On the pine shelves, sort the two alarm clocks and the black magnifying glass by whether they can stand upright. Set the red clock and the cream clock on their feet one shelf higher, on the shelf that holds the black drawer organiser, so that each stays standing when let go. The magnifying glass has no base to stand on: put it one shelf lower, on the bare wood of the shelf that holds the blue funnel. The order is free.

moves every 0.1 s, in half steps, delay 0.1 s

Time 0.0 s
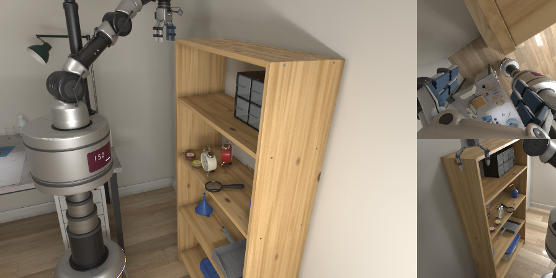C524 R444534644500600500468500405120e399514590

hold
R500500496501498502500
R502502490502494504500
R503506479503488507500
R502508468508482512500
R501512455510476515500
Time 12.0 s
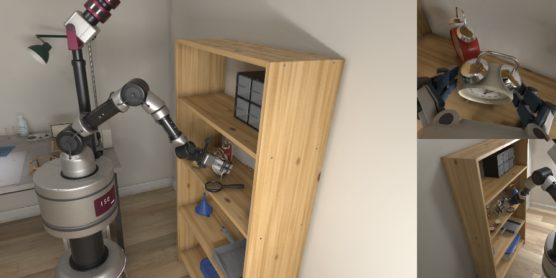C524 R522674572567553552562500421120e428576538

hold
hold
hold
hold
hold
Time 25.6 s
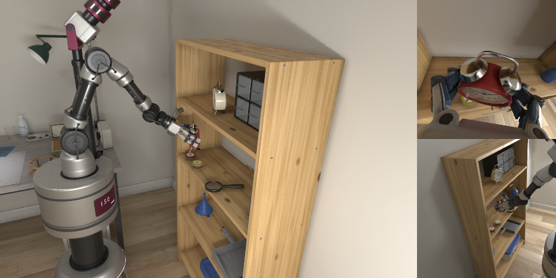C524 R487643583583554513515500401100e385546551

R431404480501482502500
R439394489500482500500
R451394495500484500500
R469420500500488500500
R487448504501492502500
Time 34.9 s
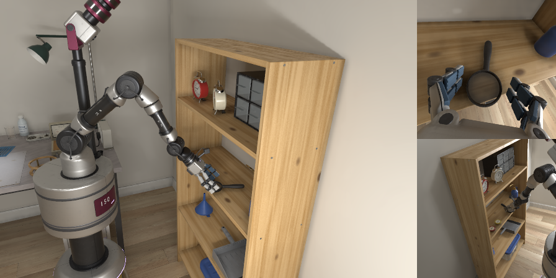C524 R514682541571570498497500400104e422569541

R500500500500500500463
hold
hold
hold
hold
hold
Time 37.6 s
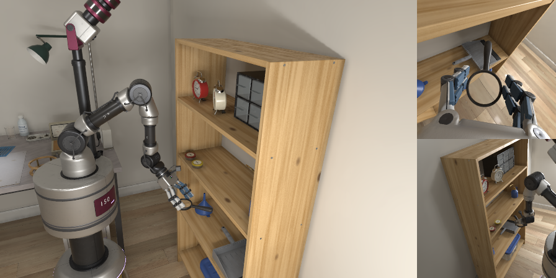C524 R478707538565571474464499407083e429580553

R545588565502472499500
R546588567502472499500
R546590567502470499500
R546588567502470499500
R546588567502470499500
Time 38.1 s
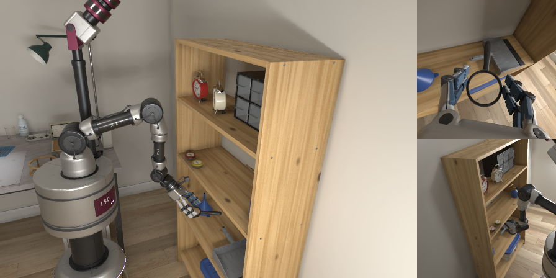C524 R490732556570571491488500401083e439602559

R548590568502470499500
R547590566502470499500
R546590567500470500500
R542588564500472500500
R539586559500474500500
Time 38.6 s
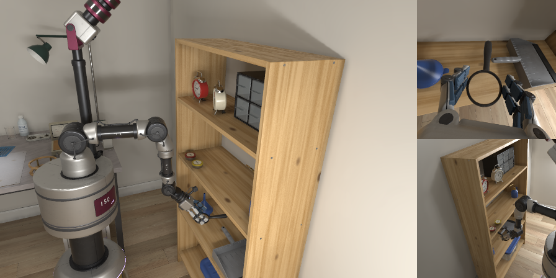C524 R502755572570571509512500401083e443626562

R535580550501478497500
R526568536501482497500
R517558525502488499500
R508544512500494500500
R504534505
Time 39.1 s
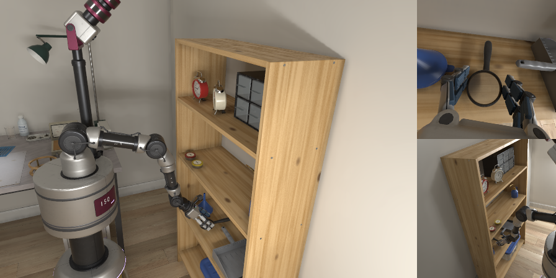C524 R508773582568571519527501404083e441648563

R502518499
hold
R502500499
hold
hold
hold
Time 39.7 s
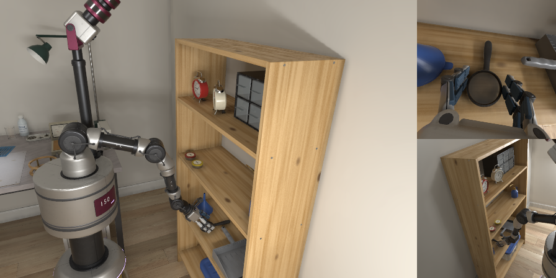C524 R508777582568571519527500404083e440653562

R500502500
R500506500
R500508500
R499508498
R500500500
hold
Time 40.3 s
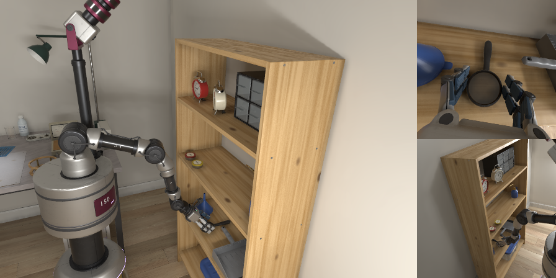C524 R509777582568570519527500404083e439654562

hold
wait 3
R499500498500500500521
hold
hold
hold
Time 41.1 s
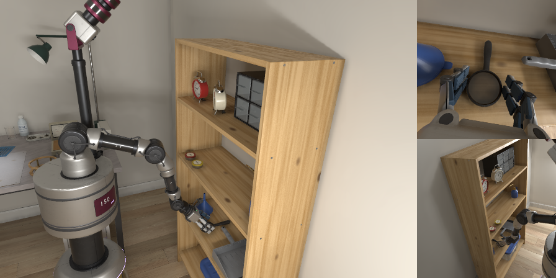C524 R508777582568570519527500404085e440654562

R498500501
hold
hold
R493494499
R482484495
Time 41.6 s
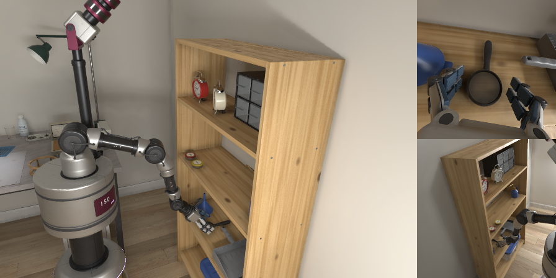C524 R508777582568571519527500404104e440654562

R470470492
R462460490
R449456482
R436454473
R428458466
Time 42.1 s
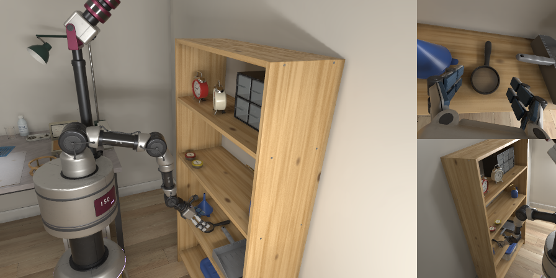C524 R500770580568570519527500404104e442644563

R427464464
R434472465
R441478469
R453484476
R464488482
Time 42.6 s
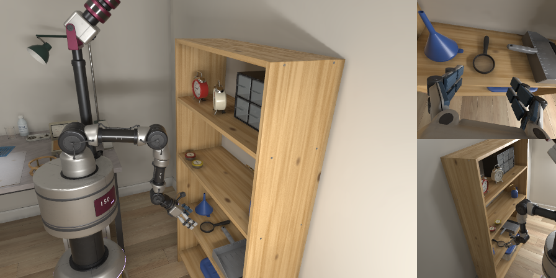C524 R484761572568571519527500404104e443634560

R480492490
hold
R497500499
hold
hold
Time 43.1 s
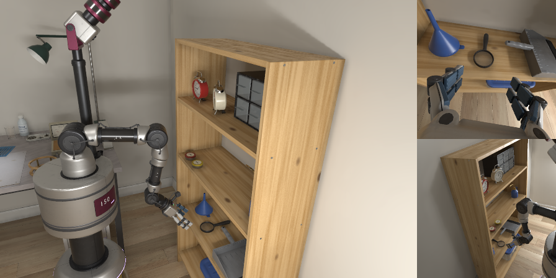C524 R479759569568570519527500404104e444633559

hold
hold
hold
hold
hold
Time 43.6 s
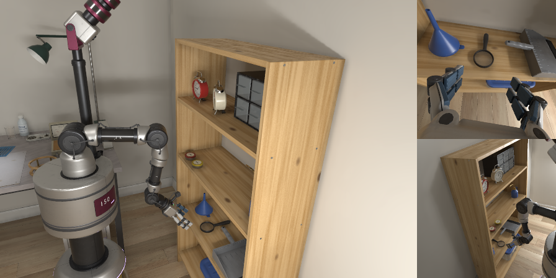C524 R479759569568571519527500404104e444633559

hold
hold
hold
hold
hold
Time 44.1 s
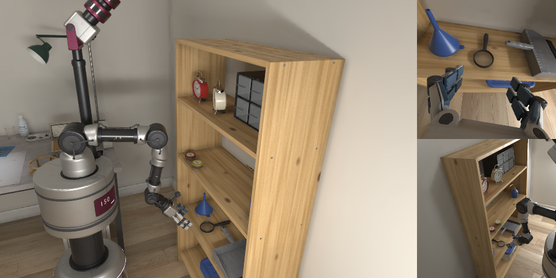C524 R479759569568571519527500404104e444633559

done
